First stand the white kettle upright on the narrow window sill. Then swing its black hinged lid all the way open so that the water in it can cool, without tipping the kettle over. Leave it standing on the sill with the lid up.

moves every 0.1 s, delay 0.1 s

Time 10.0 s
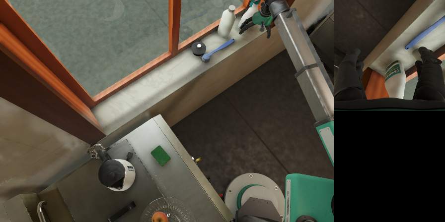C573 R617780450500600500401500517126t518426647i518574647m482574647r482426647e623718426

hold
R494500495501501500500
R485500487502503500500
R474500478503506501500
R466500471504507501500
R463500466504508501500
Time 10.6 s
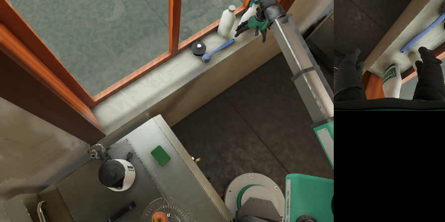C573 R608780443499600504403499523126t518426647i518574647m482574647r482426647e618718419

R462499463504509502500
R463499463505509502500
R464499462504509503500
R465499461504509504500
R466499460504509504500
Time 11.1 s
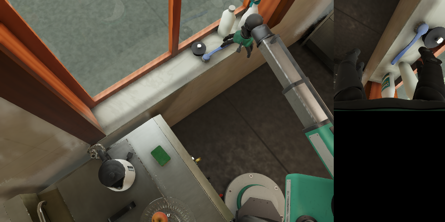C573 R588779423497599512408492539126t518426647i518574647m482574647r482426647e601718395

R466498460504509504500
R467498460504508504500
R468498459504508505500
R468498458503509506500
R469497458503509507500
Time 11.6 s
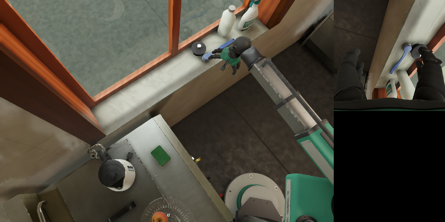C573 R568778397491597522419480555126t518426647i518574647m482574647r482426647e587718363

R470497458503509507500
R470497457502509507500
R470497457502509508500
R471496458502510508500
R471496458502510509500
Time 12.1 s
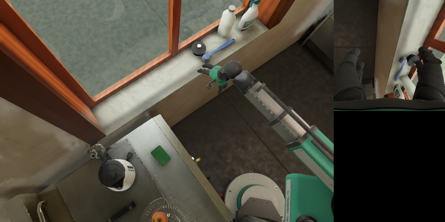C573 R552776376483594528432468566126t518426647i518574647m482574647r482426647e580718342

R470496457501509509500
R471495457500508510500
R471494457499509510500
R471494458499509511500
R470494458499508511500
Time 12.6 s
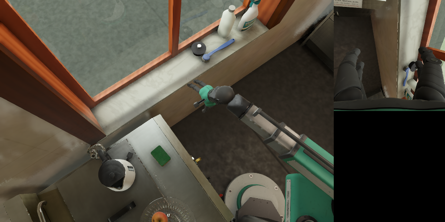C573 R536773352472590533452457576126t518426647i518574647m482574647r482426647e573718317

R471495458498508511500
R471494458497508511500
R470493458496508512500
R470493459496507512500
R471493459495507512500
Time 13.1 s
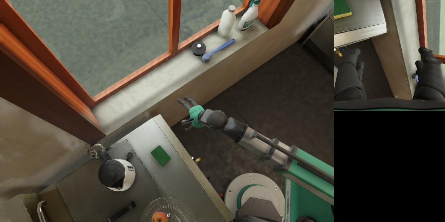C573 R519770328458584535475453584126t518426647i518574647m482574647r482426647e567718296

R471493458494507512500
R471493458494506511500
R471492459494506511500
R471492459493506511500
R472492458492505511500
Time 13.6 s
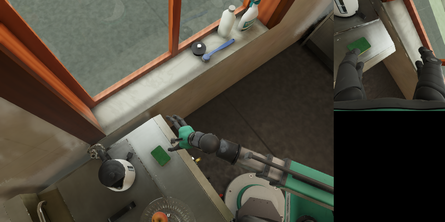C573 R501765302444577532498460592126t518426647i518574647m482574647r482426647e559718273

R472492457492505511500
R473492457491504511500
R474492456491504510500
R475492456490504510500
R476491455490503510500
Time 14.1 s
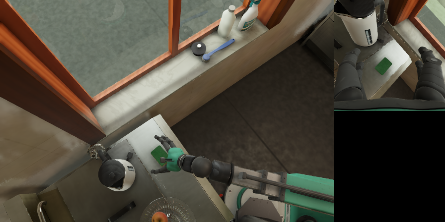C573 R486761277432569525513478597126t518426647i518574647m482574647r482426647e552718256

R477491455490503509500
R479492455489503509500
R482493460490502508500
R487494469492501506500
R492496481495501504500
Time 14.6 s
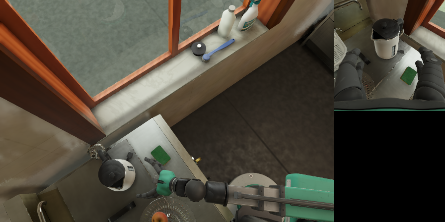C573 R476757256424563517520497598126t518426647i518574647m482574647r482426647e548718243

R497498493
hold
R500500500
hold
Rt500498499i500502499m500502499r500498499
Rt500490495i500510495m500510495r500490495
Rt500481488i500520489m500520489r500480489
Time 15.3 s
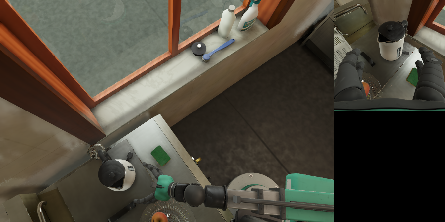C573 R475756252423561516520500598126t518426647i518574647m482574647r482426647e547718240

Rt500477483i500525484m500525484r500475484
Rt500482485i500520486m500520486r500480486
hold
hold
hold
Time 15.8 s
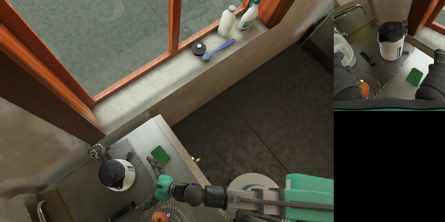C573 R475756252423561516520500598126t518400628i518601630m482601630r482399630e547718240

Ri500501499m500501499r500499499
R500503500
R500509500e500509500
R500517500e500516500
R500523500e499521500
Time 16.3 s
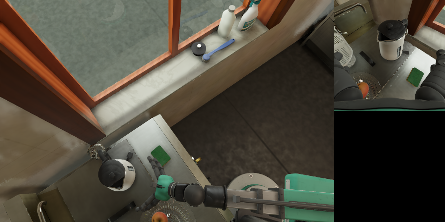C573 R475760252423561516520500598126t518399627i518602629m482602629r482398629e547722240

R500528500e497522501
R500528500e497522501
R500526500e499521500
R500524500e500521500
R500523500e501521500
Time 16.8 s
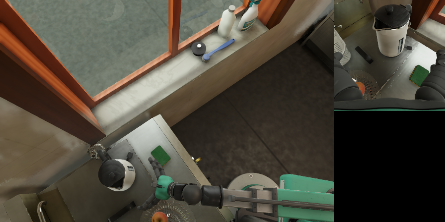C573 R475772252424563516520500598126t518399627i518602629m482602629r482398629e547732240

R500518500e502520500
R500509500
hold
hold
hold
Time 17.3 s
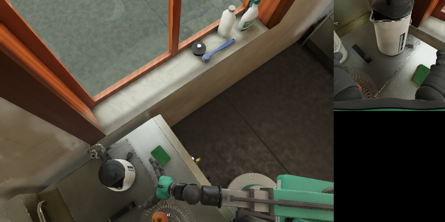C573 R475778252423561516520500598126t518399627i518602629m482602629r482398629e547740240

hold
R491501504
R480501507
R470501510
R466501511500501500500t500501501i500499501m500499501r500501501
R464501512
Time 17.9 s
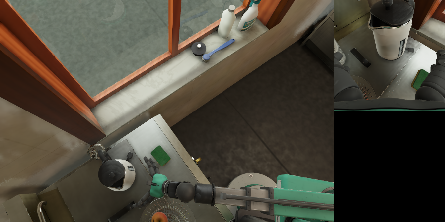C573 R467778255423562516520500598126t518399627i518602629m482602629r482398629e539740242

R464501511t500504504i500495503m500495503r500505503
R467500509500500500500t500505504i500492506m500492506r500508506
R472500507t500503502i500497501m500497501r500503501
R479500506t500504502i500494504m500494504r500506504
R484500505t500507505i500488507m500488507r500512507
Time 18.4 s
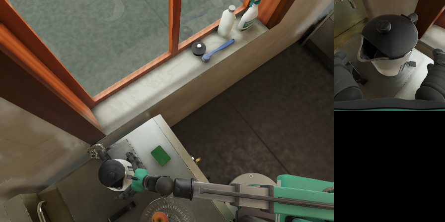C573 R447778260424562517521500598126t518404631i518595633m482595633r482405633e518740247

R486500504t500501501i500498501m500498501r500502501
R487500503t500505503i500492504m500492504r500508504
R492500502t500498499i500506496m500506496r500494496
hold
R500500500
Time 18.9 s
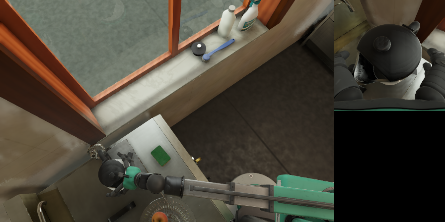C573 R441779262424562517521500598126t518409634i518588637m482588637r482412637e513740249

hold
Rt500504503i500497502m500497502r500503502
Rt500505504i500496502m500496502r500504502
Rt500505504
Rt500504503i500497502m500497502r500503502
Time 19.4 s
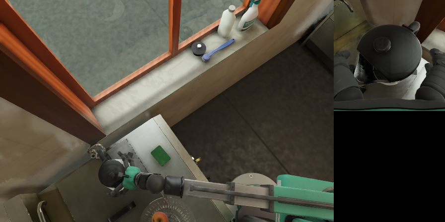C573 R441778262424562517521500598126t518410636i518591636m482591636r482409636e513740249

Rt500504503i500495504m500495504r500505504
Rt500504503
Rt500504503i500495504m500495504r500505504
Rt500504503i500494504m500494504r500506504
Ri500494504m500494504r500506504
